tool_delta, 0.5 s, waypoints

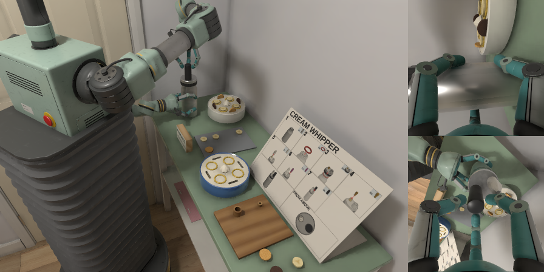R -67 533 1188, 0 100 0, 89 0 46, 38, tips 0 -27 146, 24 13 147, -24 13 146. L -50 725 1192, 87 10 48, 17 86 -49, 77, tips 0 42 145, 30 -12 144, -55 -36 146. Base. Camera 813, 1 62 78, 100 -1 0

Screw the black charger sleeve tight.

R500500501500500530474t500506500i492496500m508496500 L500500500500500500485t499489498i472497491m547528491 B500500500
